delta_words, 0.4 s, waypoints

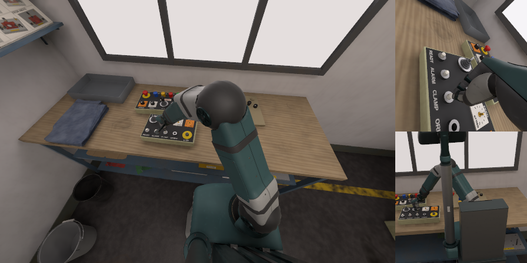R -202 647 468, 0 100 0, -64 0 77, 0, tips 15 41 124, 17 50 125, 7 44 67. Base. Camera 747, 0 82 57, 100 0 0

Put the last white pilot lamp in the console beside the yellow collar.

R right 37 up 13 away 12 cw 4 open 19t500481500i498522500m500499507 B500500500
